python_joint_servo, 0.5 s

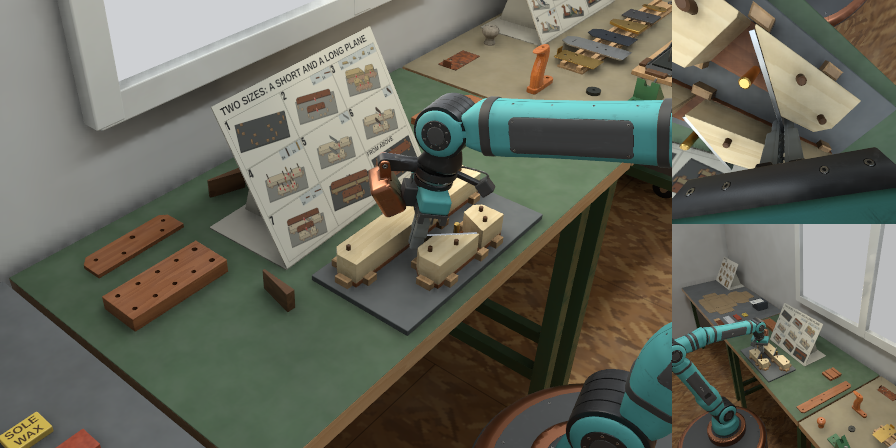R joints 18 -23 127 5 69 -35, 430 -99 900, 16 4 -99, -26 97 0, 4. Base. Camera 340 978 1730, 17 -79 -60, -98 -20 -1
arm.servo_j([0.314, -0.408, 2.212, 0.095, 1.199, -0.607])
arm.gripper.move(0.004)
base.move(0.000, 0.000, 0.000)

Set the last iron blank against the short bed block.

arm.servo_j([0.317, -0.411, 2.214, 0.100, 1.193, -0.612])
arm.gripper.move(0.019)
